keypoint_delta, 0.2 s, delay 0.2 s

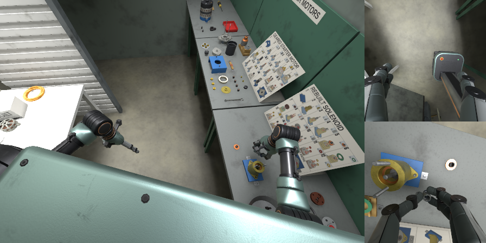R 407 770 263, 0 100 4, -36 -3 93, 6, tips 0 -12 145, 12 11 147, -12 12 146. L -288 681 254, 0 100 0, 97 0 -25, 126, tips 0 75 145, 12 -74 147, -12 -74 147. Base. Camera 1660, 0 86 50, 100 0 0

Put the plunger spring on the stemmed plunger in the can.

R487448439497499507502499495t500505498i500496499m500496499 L500500500 B500500500
